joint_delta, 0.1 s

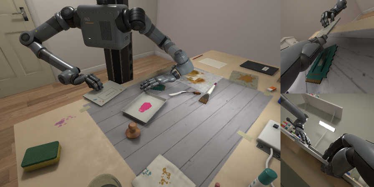R joints 46 55 -94 121 51 26 -5, 365 94 762, 8 81 -59, 5 58 81, 11, tips 17 33 123, 25 59 125, 6 61 125, -14 57 121. L joints -48 31 39 125 107 -80 -78, 251 398 722, 20 -27 -94, -54 77 -34, 28, tips 58 -103 74, 33 -142 97, 6 -153 101, -22 -144 97. Torso joints 527. Camera 937 513 1187, -79 -24 -57, -29 96 0

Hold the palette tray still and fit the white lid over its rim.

R491507518517513476492489t502518494i499489496m500493497r500498499 L500503498499495501503501t500500500i500500500m500500500r501504504
